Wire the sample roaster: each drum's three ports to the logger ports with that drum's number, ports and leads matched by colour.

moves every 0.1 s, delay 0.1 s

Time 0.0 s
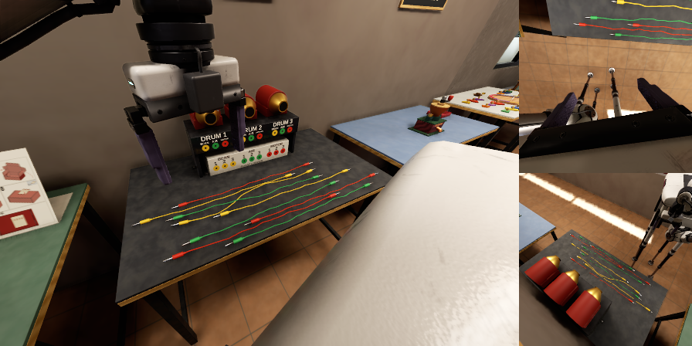C537 R481540308500600501573499568110e420527258 E457538

hold
B500499499
B500495497
B500489494
B499483491
B499478487
B498473484
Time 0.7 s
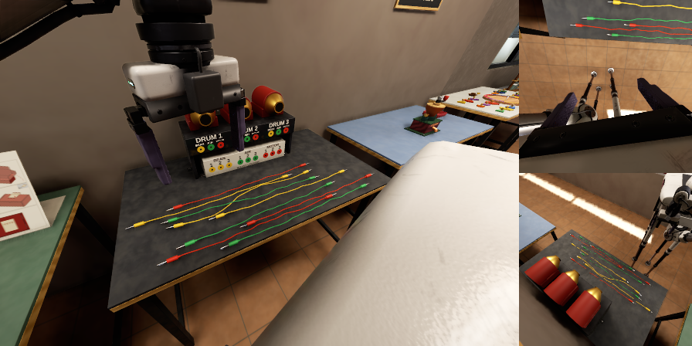C537 R481540308500600501573499568110e420527258 E457538

B498468482
B498465480
B498462478
B498459476
B498457475
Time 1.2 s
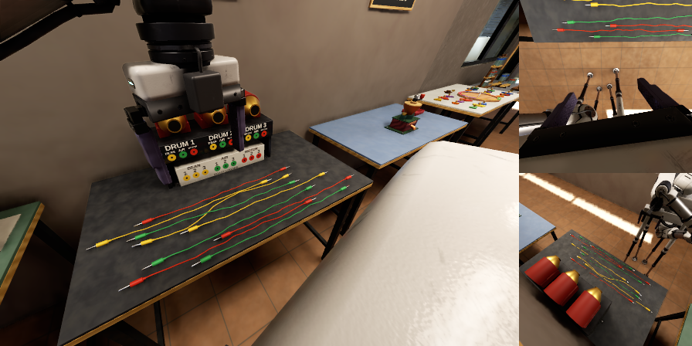C537 R481540308500600501573499568110e420527258 E457538

B497456475
B497456475
B497456475
B498457475
B498458476
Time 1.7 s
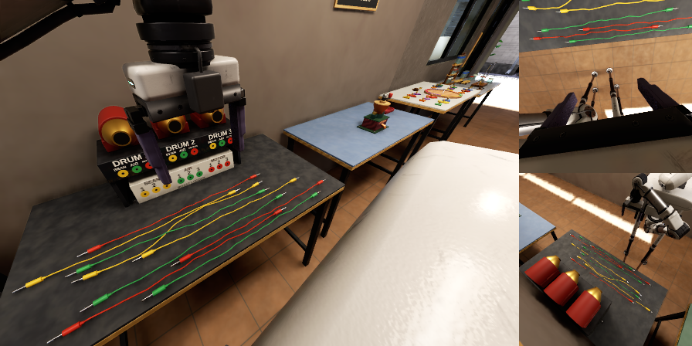C537 R481540308500600501573499568110e420527258 E457538

B498461477
B498464479
B498468481
B498472484
B499477487
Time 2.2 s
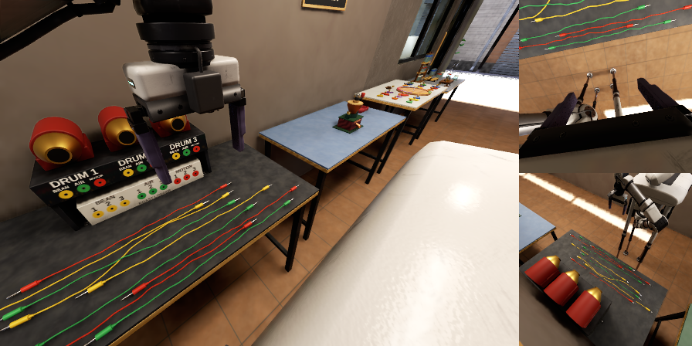C537 R481540308500600501573499568110e420527258 E457538

B499482490
B499487493
B500493496
hold
hold
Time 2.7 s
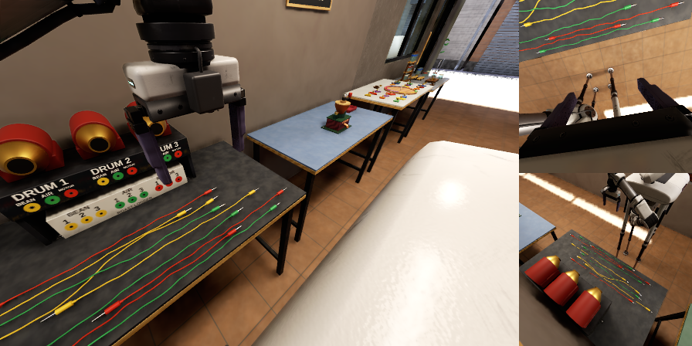C537 R481540308500600501573499568110e420527258 E457538

hold
hold
hold
hold
E501500
E516503
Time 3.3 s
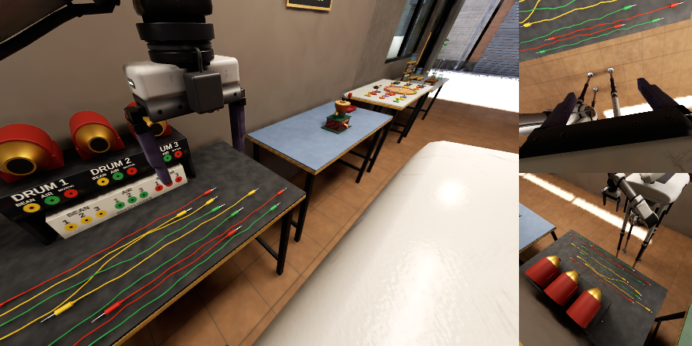C537 R481540308500600501573499568110e420527258 E457538

E545507
E580513
E608517
E619519
E611518
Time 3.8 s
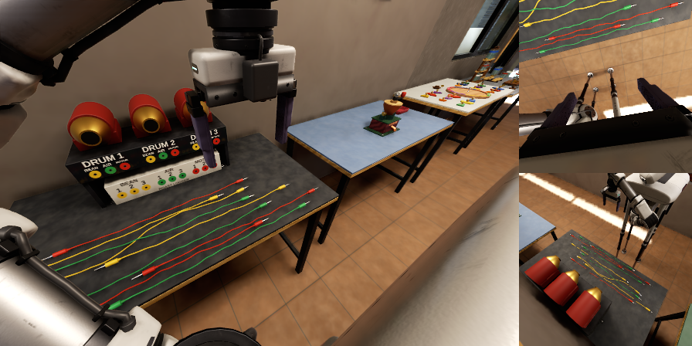C540 R502539311500600501588499547110e430526278 E472540

E584513
hold
hold
hold
hold
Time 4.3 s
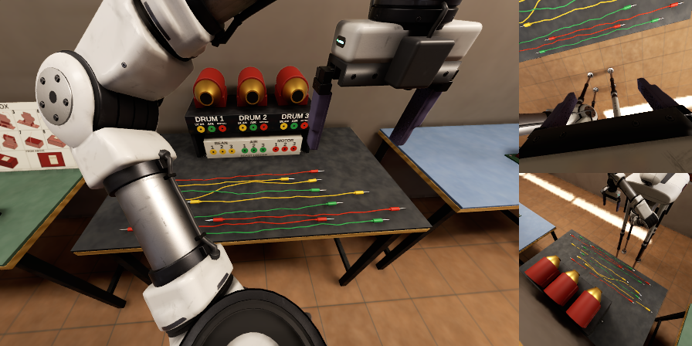C544 R535538304501600501600499508110e456525303 E496544

hold
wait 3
R501501499499500499500
R503502497497499498500
R506504494494499496500e496502499
R508505491492498494500e494503499
